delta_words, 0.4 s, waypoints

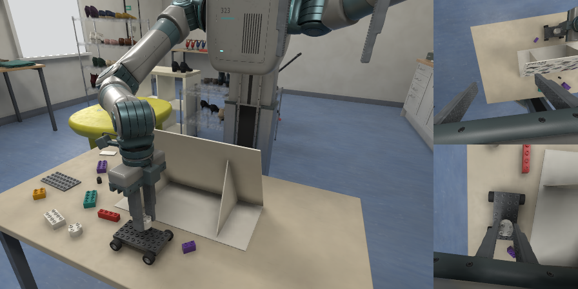R -160 429 478, -1 100 1, 44 0 90, 30. L 182 33 466, 0 100 0, -92 0 39, 128. Base. Camera 1249, 1 42 91, 100 -3 0

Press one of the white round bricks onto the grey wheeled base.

R right 20 down 21 near 9 ccw 3 close 17 L left 1 tipaway 0 B500500500
